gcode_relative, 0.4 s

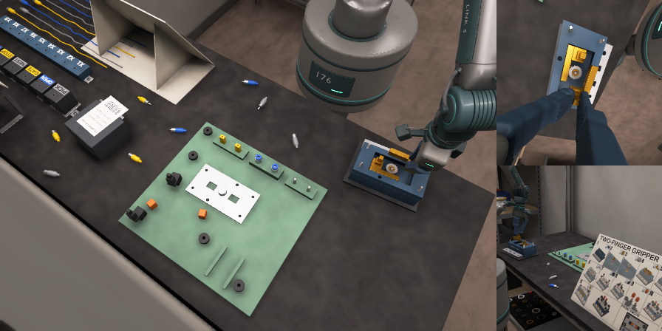R 413 308 121, -20 -2 -98, -98 -5 20, 10. Base. Camera 948 195 810, -41 -27 -87, -53 85 -1

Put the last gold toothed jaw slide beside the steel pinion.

G91 G1 X-1.3 Y-0.1 Z-10.8 A0.1 B0.0 C0.9 S0.0
